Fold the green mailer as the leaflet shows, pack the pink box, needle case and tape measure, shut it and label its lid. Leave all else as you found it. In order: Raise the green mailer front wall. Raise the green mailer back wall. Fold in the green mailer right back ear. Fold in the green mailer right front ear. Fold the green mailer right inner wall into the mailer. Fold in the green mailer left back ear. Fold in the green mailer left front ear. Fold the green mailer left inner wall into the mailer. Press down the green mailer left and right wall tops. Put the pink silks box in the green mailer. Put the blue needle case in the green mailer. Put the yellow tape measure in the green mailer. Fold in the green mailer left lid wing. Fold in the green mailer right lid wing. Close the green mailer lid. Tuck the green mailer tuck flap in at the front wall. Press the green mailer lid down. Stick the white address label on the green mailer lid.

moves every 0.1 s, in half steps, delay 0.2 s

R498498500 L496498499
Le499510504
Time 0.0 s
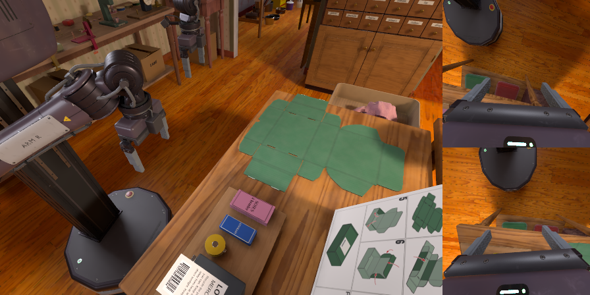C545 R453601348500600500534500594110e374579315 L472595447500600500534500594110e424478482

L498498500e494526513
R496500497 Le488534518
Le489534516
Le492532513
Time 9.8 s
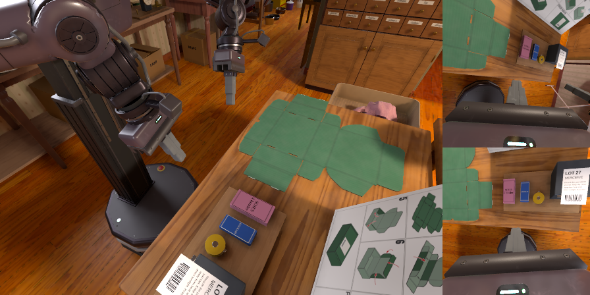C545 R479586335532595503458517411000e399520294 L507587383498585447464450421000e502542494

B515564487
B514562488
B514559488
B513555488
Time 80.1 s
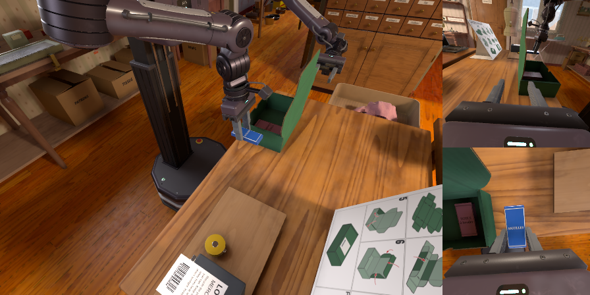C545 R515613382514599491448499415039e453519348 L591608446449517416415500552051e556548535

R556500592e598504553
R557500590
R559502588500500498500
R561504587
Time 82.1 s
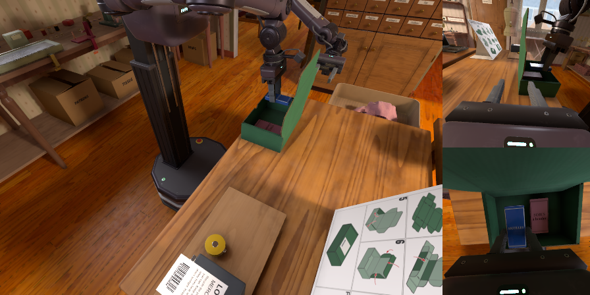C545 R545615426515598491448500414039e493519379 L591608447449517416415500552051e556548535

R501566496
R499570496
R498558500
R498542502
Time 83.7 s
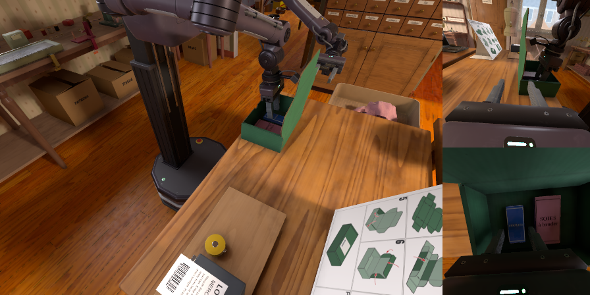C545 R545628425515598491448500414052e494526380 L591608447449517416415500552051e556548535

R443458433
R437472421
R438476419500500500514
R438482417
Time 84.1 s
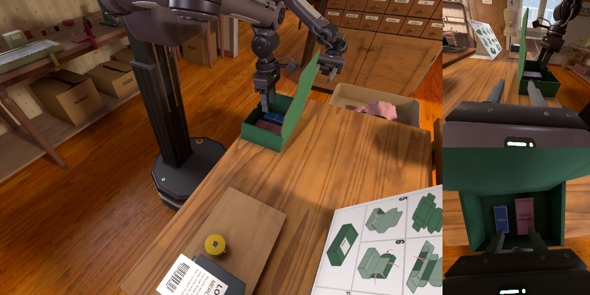C545 R535616413515598491448500414052e483518366 L591608446449517416415500552051e556548535

R438488415
R440496416e416488450
R443498412
R450500409
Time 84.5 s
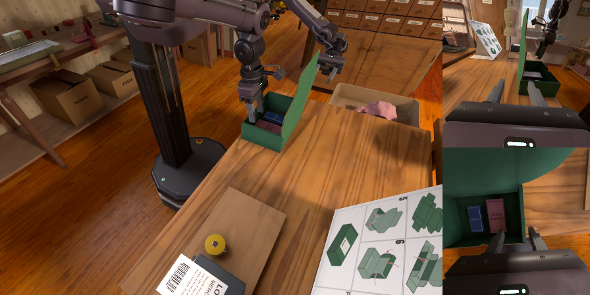C545 R520613391515598491449500414052e464515353 L591608447449517416415500552051e556548535

R456502406
R461504405
R465504402
R467504402e434502492
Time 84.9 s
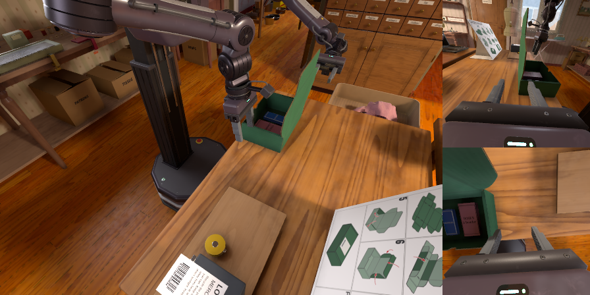C545 R511614370515598491449500414066e443516345 L591608446449517416415500552051e556548535

R467504402
R467504404
R467506404
R467504402e459522501
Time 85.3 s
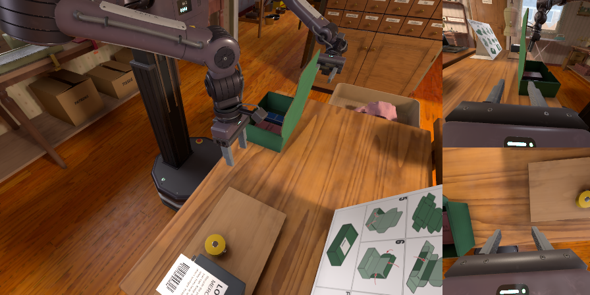C545 R505615351515598491448500414066e428518344 L591608446449517416415500552051e556548535

R467504402e467516502
R467504404
R469502405
R469502407
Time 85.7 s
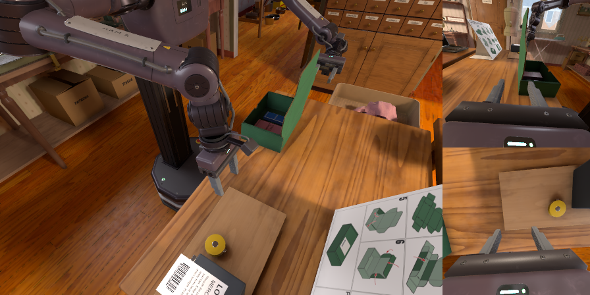C545 R497617326515598491449500414066e419521345 L591608446449518416415500552051e556548535

R470504411
R475504426
R482502446
R489498472
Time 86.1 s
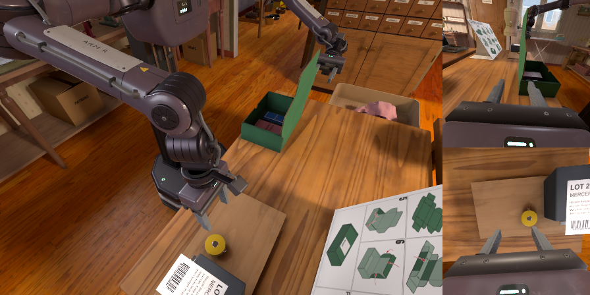C545 R491618308515598491449500414066e418522345 L591608446449518416415500552051e556548535

hold
hold
hold
hold
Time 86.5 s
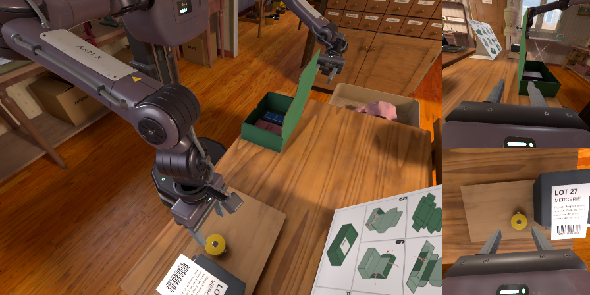C545 R491618305515598491449500414066e419522345 L591608446449518416415500552051e556548535

R500498502
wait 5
R499498504
hold
hold
hold
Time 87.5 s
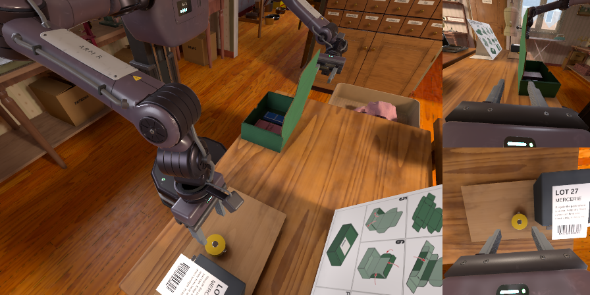C545 R491618305515598491448500414066e419522344 L591608446449518416415500552051e556548535

R500516498
R501536492
R504552491e536506494
R504558491
R503548493
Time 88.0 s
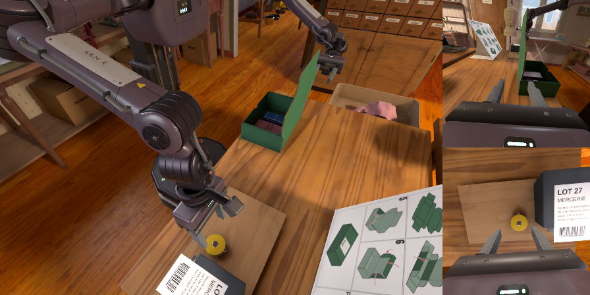C545 R491625304515598491448500414066e423523344 L591608446449518416415500552051e556548535

R500534498
R498524502
R497522504
R500512502
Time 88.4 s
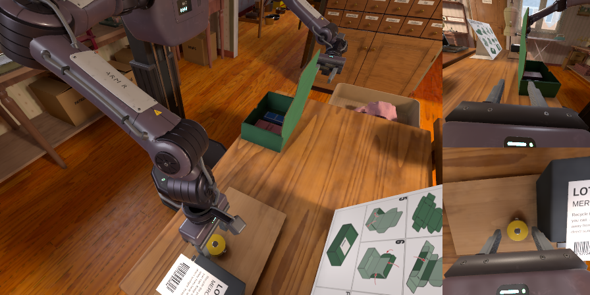C545 R492635303515598491448500414066e427526344 L591608446449518416415500552051e556548535

hold
hold
R498498502500500500496
hold
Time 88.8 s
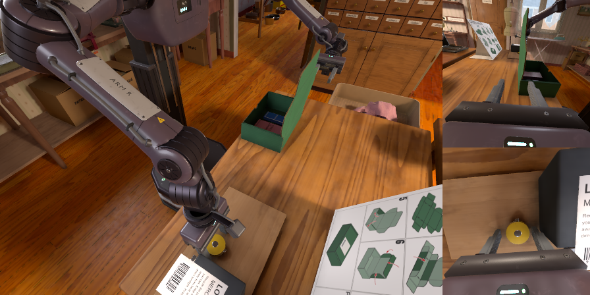C545 R492636303515598491448500414066e428527344 L591608446449518416415500552051e556548535

R498498502500500500496
hold
R498498502500500500496
hold
R500498502500500500496
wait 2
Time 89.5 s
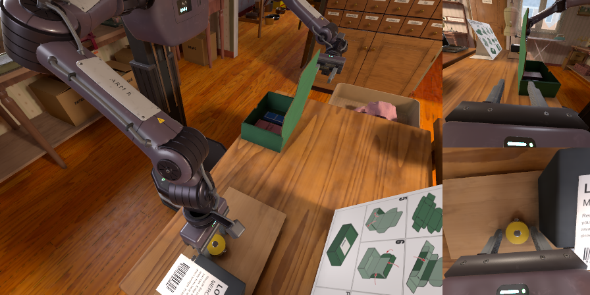C545 R492636303515598491448500414062e428527344 L591608446449518416415500552051e556548535

R498498502500500500496
hold
R497498504500500500496
hold
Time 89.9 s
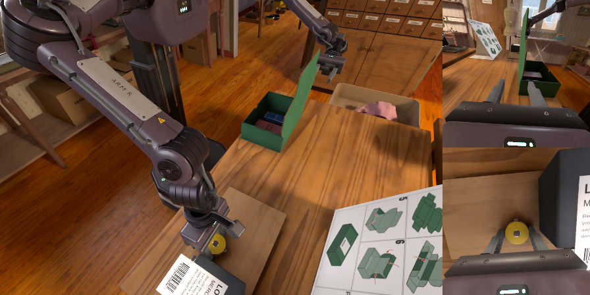C545 R492636303515598491449500414054e428527344 L591608446449518416415500552051e556548535

R500496502500500500496
hold
R500498502500500500496
R498498502500500500505
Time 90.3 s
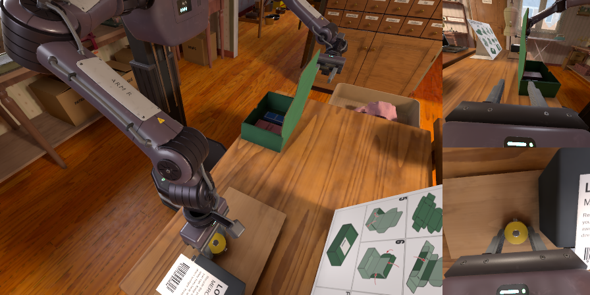C545 R492636303515599491448500414049e428527344 L591608446449518416415500552051e556548535

hold
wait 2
R499472504
R500446510
R504432531
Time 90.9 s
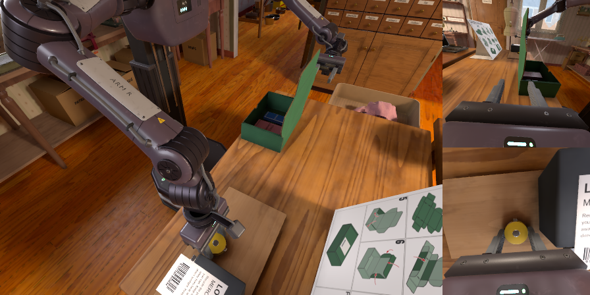C545 R492634303515599491448500414049e427526344 L591608446449518416415500552051e556548535

R508432556
R516450578
R523474594500500500500
R528484601
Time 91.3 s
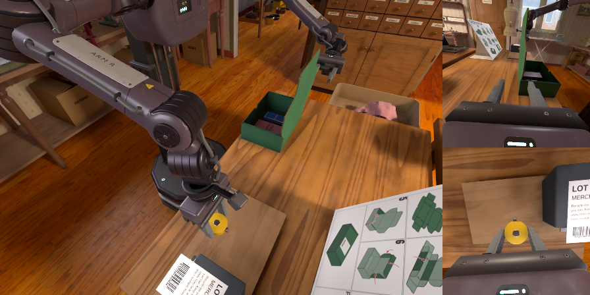C545 R494621314515598491448500414049e420522344 L590608446449518416415500552051e556548535

R528486603e514492499
R526488602e529492497
R526486602e531490498
R524486602
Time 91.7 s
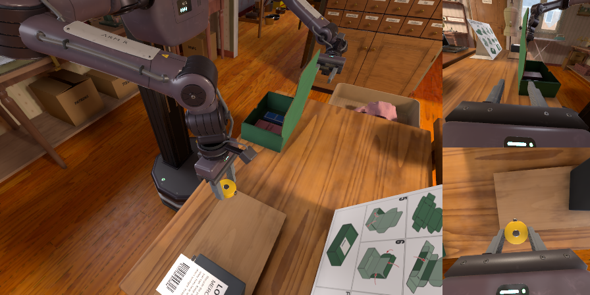C545 R501618339515598491448500414049e421521344 L591608446449517416415500552051e556548535

R524486600
R526488600
R528488601
R528488601
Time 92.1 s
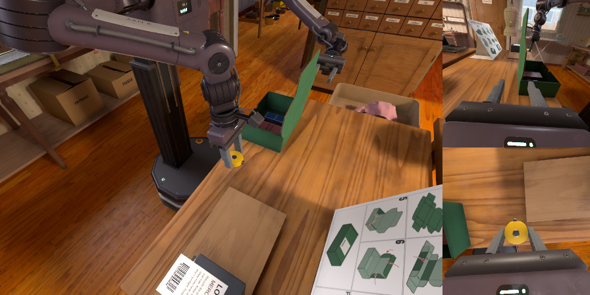C545 R506615359515598491448500414049e431520344 L591608446449518416415500552051e556548535

R533490598e585486512
R541494595
R546496592
R550500591
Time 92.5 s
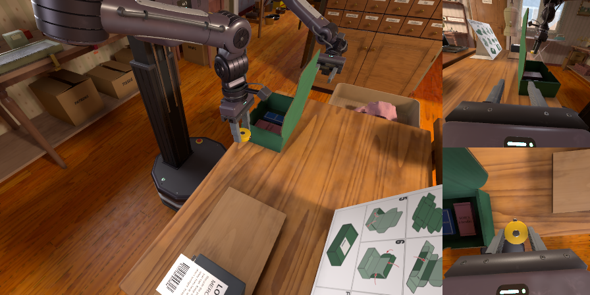C545 R515613381515598491448500414049e449517347 L591608446449517416415500552051e556548535

R555500588
R555502586e594504552
R556502580e585500557
R549504562e568508551
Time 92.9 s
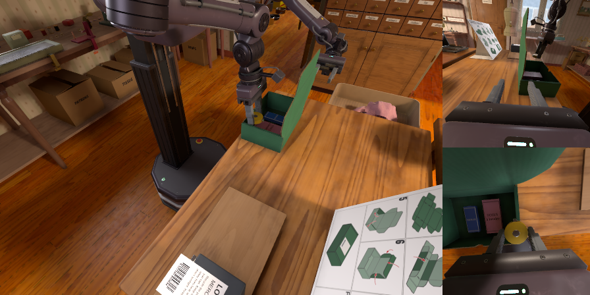C545 R529614403514599491448500414049e471518356 L591608446449517416415500552051e556548535

R537506541
R519502520
hold
hold
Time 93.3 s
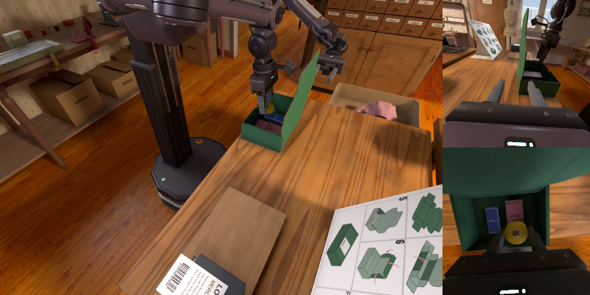C545 R536615411515599491448500414049e482520365 L591608447449517416415500552051e556548535

hold
hold
R498500500
R498500498
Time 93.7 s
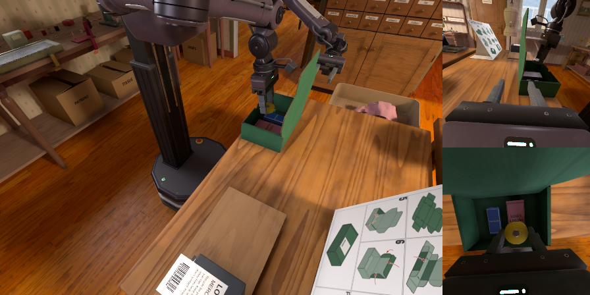C545 R536615411515598491448500414049e481520365 L591608447449517416415500552051e556548535

R497500495
hold
R496500499
hold
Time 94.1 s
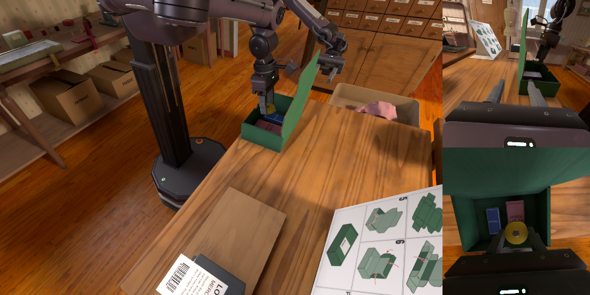C545 R536615410515598491448500414049e481520364 L591608447449517416415500552051e556548535

hold
R500516498
R503536496
R501552496
R498556498
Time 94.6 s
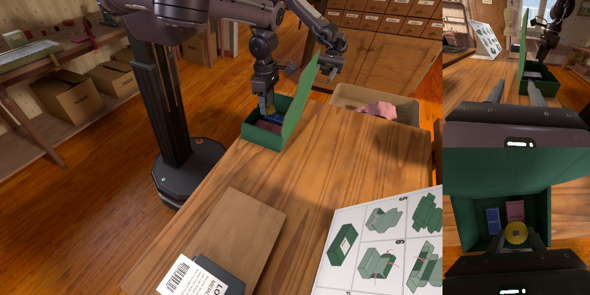C545 R536619410515599491448500414049e482522365 L591608447449517416415500552051e556548535

R498546500
R498534500
R498526502
R498522500500500500521
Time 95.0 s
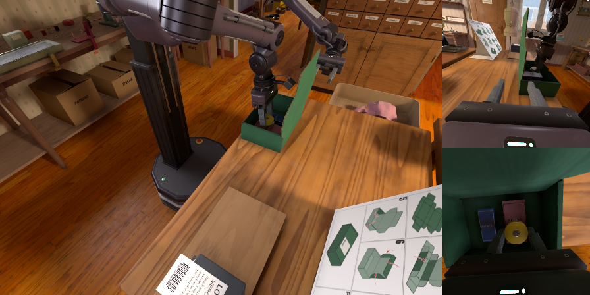C545 R536630410515599491449500414049e483528366 L591608447449517416415500552051e556548535

R496512499
R496504499
hold
hold
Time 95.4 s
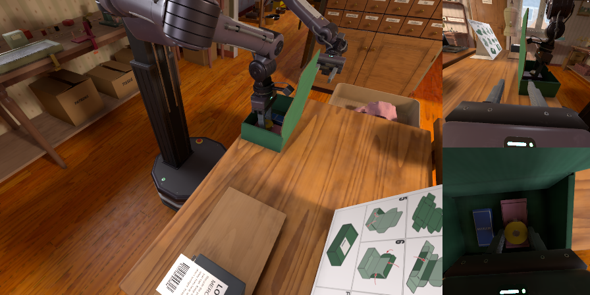C545 R536633410514599491449500414060e484530367 L591608447449517416415500552051e556548535

hold
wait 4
R496496499
hold
hold
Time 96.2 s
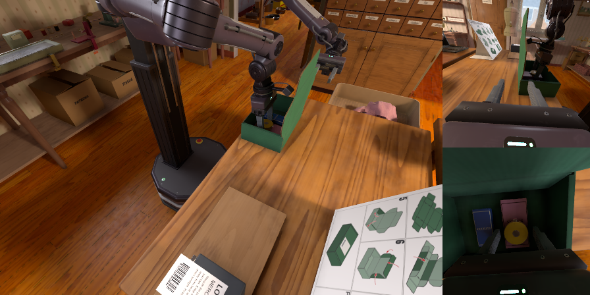C545 R536633410514599491449500414070e483530367 L591608447449517416415500552051e556548535

hold
R498508500 L512500482498500502500
R498516500 L520500459493500503500
R498520498 L500502437491500504500
